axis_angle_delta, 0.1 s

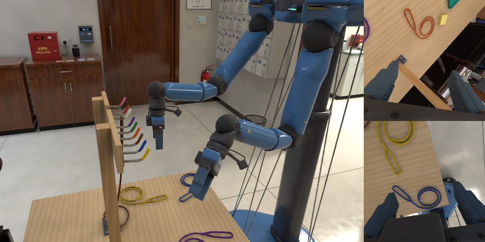R 610 18 221, 0 0 -100, 0 -100 0, 94. L 546 446 268, 54 51 -67, 35 59 73, 82. Base. Camera 725 1068 773, -19 -90 -40, -98 20 2

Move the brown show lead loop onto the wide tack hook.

right position: 0.0 0.0 0.0
left position: 1.3 -0.2 1.8; rotation: 0.83 -0.20 -0.52 15.3; gripper: 7.7
base: 0.0 0.0 0.0
